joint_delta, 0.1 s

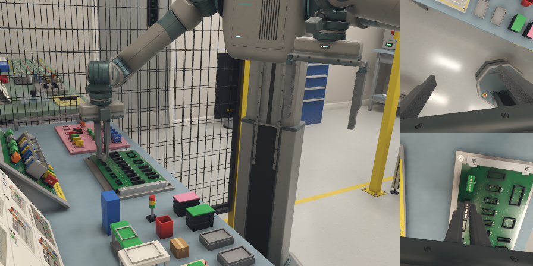R joints 28 41 -37 106 50 -102 159, 533 -319 59, 0 0 -100, -86 51 0, 11. L joints 76 58 -70 114 -94 100 -125, 543 335 298, 0 0 -100, 0 -100 0, 128. Torso joints 885. Base. Camera 1381 531 514, -82 -48 -30, -52 86 4

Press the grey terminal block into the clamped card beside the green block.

R498494494486493507494489 L500500500501500500500500 B500500500
